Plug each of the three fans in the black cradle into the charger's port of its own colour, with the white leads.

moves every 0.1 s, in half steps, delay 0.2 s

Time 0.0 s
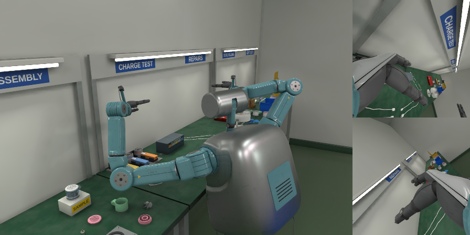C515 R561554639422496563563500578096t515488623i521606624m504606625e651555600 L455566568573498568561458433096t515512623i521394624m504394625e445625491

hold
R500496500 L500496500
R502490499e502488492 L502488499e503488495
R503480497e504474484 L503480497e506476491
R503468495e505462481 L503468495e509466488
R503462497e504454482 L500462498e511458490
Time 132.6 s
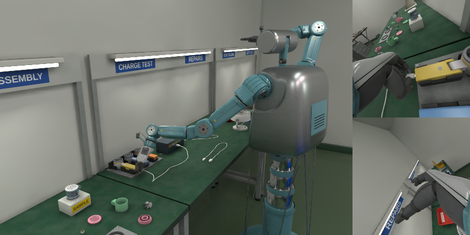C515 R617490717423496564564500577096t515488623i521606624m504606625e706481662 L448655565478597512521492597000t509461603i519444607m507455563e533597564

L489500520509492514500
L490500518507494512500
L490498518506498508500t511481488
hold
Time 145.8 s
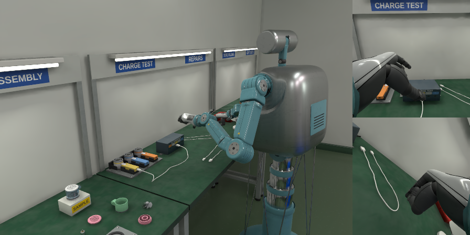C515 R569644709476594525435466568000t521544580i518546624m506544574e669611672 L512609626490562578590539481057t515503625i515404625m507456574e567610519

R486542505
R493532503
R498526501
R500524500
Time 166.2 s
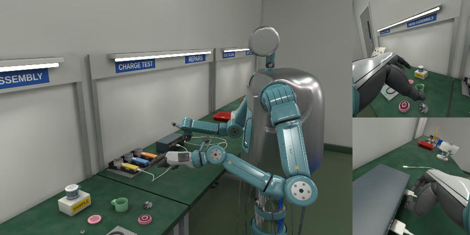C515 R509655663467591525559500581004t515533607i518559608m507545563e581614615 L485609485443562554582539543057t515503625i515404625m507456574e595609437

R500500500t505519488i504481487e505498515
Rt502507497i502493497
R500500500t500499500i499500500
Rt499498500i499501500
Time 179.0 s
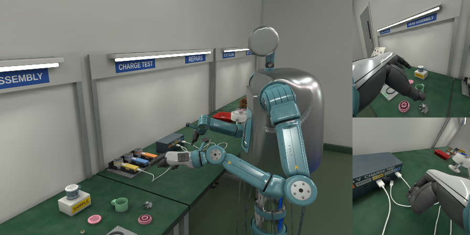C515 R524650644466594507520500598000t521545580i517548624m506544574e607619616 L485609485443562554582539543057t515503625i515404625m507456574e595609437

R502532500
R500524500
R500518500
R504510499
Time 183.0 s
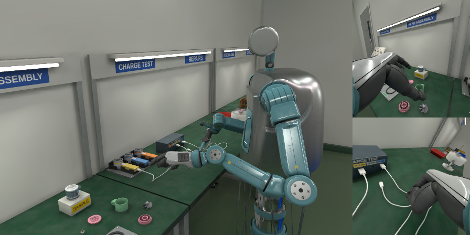C515 R542648638466594505515500599000t521544580i518545624m506544574e627616617 L485609485443562554582539543057t515503625i515404625m507456574e595609437

R500530500500496500500
R500522500
R500516500
R500512500
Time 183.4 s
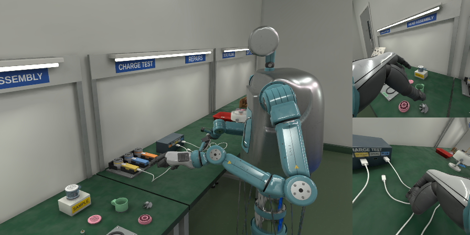C515 R541656638466594503510500600000t521544580i518545624m506544574e628616616 L485609485443562554582539543057t515503625i515404625m507456574e595609437

R506506499
R514502501e513494507
R520500501
R524500502
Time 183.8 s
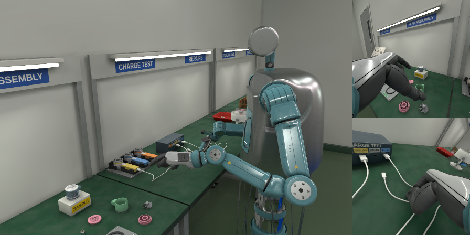C515 R542658638466594503510500600000t521544580i518545624m506544574e630615617 L485609485443562554582539543057t515503625i515404625m507456574e595609437

R530500503
R534500502
R537500500
R539500501
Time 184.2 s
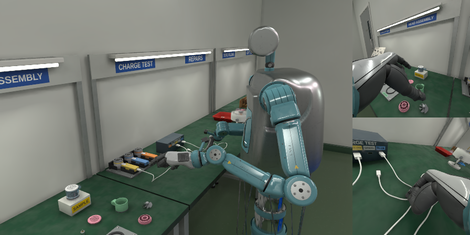C515 R548658639466594503510500600000t521544580i518545624m506544574e636613617 L485609485443562554582539543057t515503625i515404625m507456574e595609437

R538500503e537480507
R538500503e537478509
R541500501
R539500501
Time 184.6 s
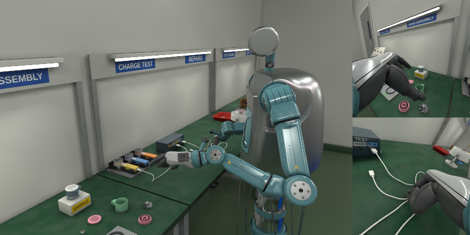C515 R556658639466594503510500600000t521544580i518545624m506544574e644609618 L485609485443562554582539543057t515503625i515404625m507456574e595609437

R534500502
R526498502
R510494500
R496486499
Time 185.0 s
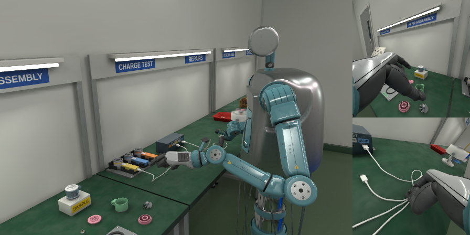C515 R564658640466594503510500600000t521544580i518545624m506544574e651604617 L485609485443562554582539543057t515503625i515404625m507456574e595609437

R480474499
R467460498e471516512
R459448499e457522515
R453442497e447526514
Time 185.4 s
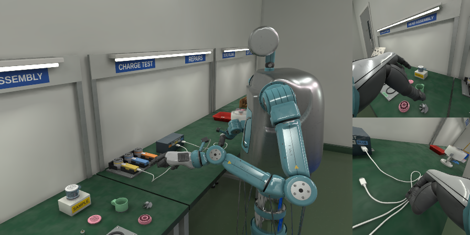C515 R562654639466594503510500600000t521544580i518545624m506544574e648606618 L485609485443562554582539543057t515503625i515404625m507456574e595609437

R457446498
R466458498
R480476499
hold
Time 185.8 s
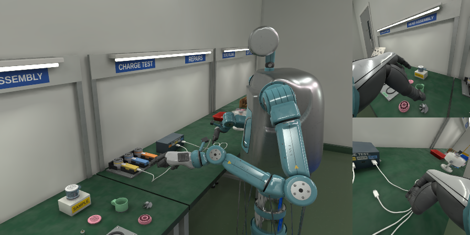C515 R553642639466594503510500600000t521544580i518545624m506544574e638611621 L485609485443562554582539543057t515503625i515404625m507456574e595609437

hold
hold
Rt500500502i499505501
Rt499498518i498515504
Rt497481539i497536505
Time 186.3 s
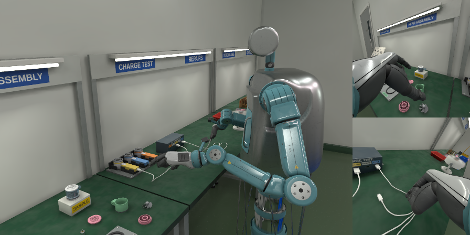C515 R551640639466594503510500600000t521544580i518546624m506544574e636612621 L485609485443562554582539543057t515503625i515404625m507456574e595609437

Rt494458540i498552500
Rt496448524i500540498
Rt498461506
Rt500483498i500513496
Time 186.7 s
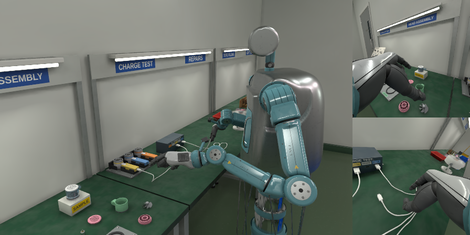C515 R551640639466594503510500600046t515507625i515593627m506544574e636612621 L485609485443562554582539543057t515503625i515404625m507456574e595609437

Rt500494498i500507498
Rt500497499
R499498504t500508501i500491501
R498496516500502500500t500514501i500489501
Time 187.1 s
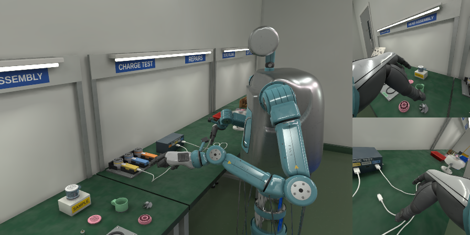C515 R551640639466594503510500600071t515489623i515606624m506544574e636611621 L485609485443562554582539543057t515503625i515404625m507456574e595609437

R497494532500506500500t500515498i500489501
R495490546500510500500t500512492i500489494
R493488554500510500500t500513484i500487486e484498523
R494488558500510500500t500510485i500488483e484496525
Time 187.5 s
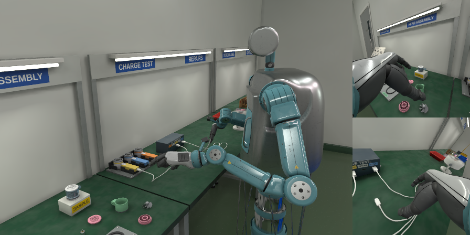C515 R551639645466594504514500599046t516506621i515590624m506544574e635612622 L485609485443562554582539543057t515503625i515404625m507456574e595609437

R495490554500510500500t501511490i501491488e483498521
R494490542500508500500t501511496i501490495e486498515
R496494526t501510499i501490499
R499498512502502500500t500503500i500499500
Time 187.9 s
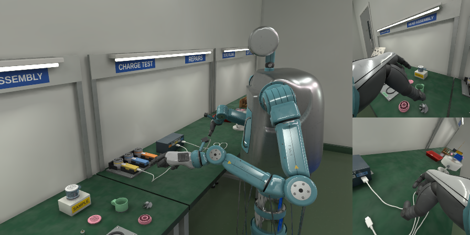C515 R549637656467594506520501598024t517520607i516574607m506544574e631611627 L485609485443562554582539543057t515503625i515404625m507456574e595609437

Rt500501499i500499499m500500498
R500500500t500498500i501496500m501500500
Rt500502500i500495501m500500501
Rt500503500i500496501m500500501
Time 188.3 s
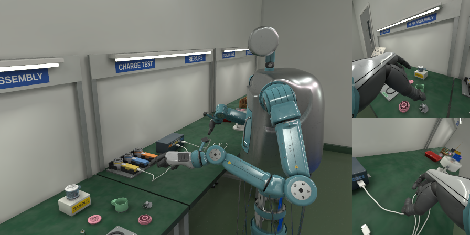C515 R549637658467594507521500598017t517524606i517569607m506544573e631611627 L485609485443562554582539543057t515503625i515404625m507456574e595609437

Rt500504500i500498500 B502505498
Rt500501500 B504514495
Rt500502499i501496498m500500499 B508525491
Rt501500500i500499500m500500499 B511536488
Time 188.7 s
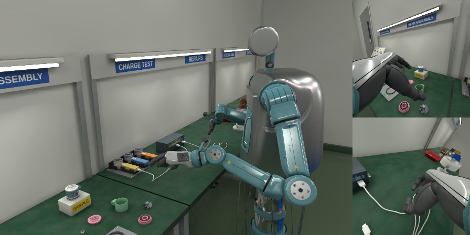C515 R549637656466594507522500598012t517527606i517566608m506544574e630611625 L483609484443562554582539542057t515503625i515404625m507456574e593609435

Rt500501500i500498500 B514544484
Ri499501501m500500501 B516551482
Rt500501500i500501500 B518556480
B520560479
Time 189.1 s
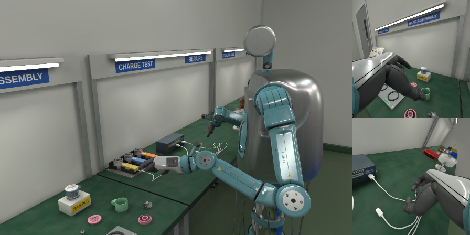C515 R546637641467594509526500596010t517528606i518564608m506543574e626611606 L472609472446562557584539538057t515503625i515404625m507456574e579609418

B520561478
B520560478
B519558479
B517554481
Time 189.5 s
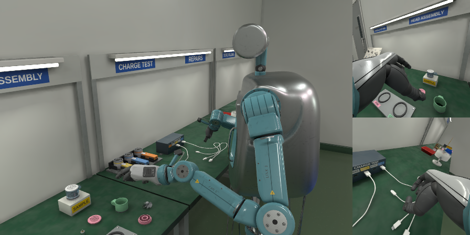C515 R540637620468594511533500594010t517529606i518565608m506543574e617611580 L454609456450562560586539532057t515503625i515404625m507456574e558609396

R500500500 B515547483
B513539485
B510531488
B507521492
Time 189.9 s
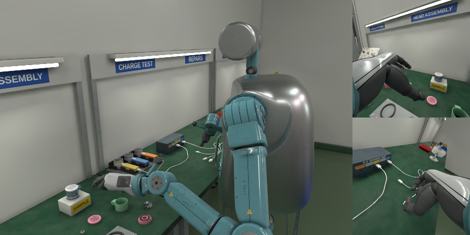C515 R534636603468594513538500593010t517529606i518565608m506543574e609611559 L440609444453562563588538528057t515503625i515404625m507456574e540609378

B503510497
hold
hold
hold
